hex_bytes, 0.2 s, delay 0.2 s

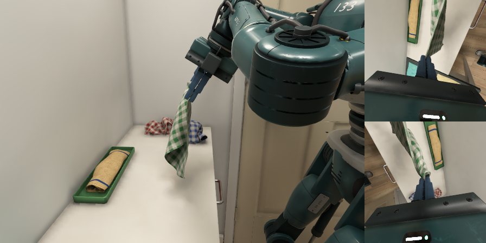R 40 125 773, -52 86 -2, -85 -51 11, 2. L 21 129 578, -48 86 14, 86 50 -10, 2. Base. Camera 1208, 0 32 95, 100 0 0

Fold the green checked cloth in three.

800800800800800800FDB800800800800800800FFF800800800
